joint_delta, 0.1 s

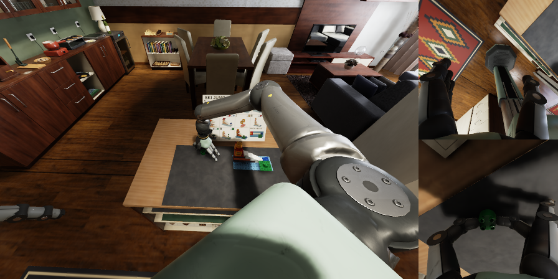R joints 86 37 -120 75 -57 5 -81, 583 -297 19, 1 2 -100, -85 -52 -2, 26, tips 0 -24 128, 23 95 136, 0 19 130, -23 98 133. L joints -10 134 41 137 -66 45 -102, 351 250 417, 0 -1 -100, 0 -100 1, 126, tips 0 76 145, 23 -74 147, 0 -74 147, -23 -74 147. Torso joints 817. Base. Head -33 48. Camera 121 -43 722, 56 -36 -74, -54 -84 0

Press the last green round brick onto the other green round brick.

R520515507529481497510485t500516492i500496503m500473484r500493505 L501499500501500500501500 B500500500 E500500
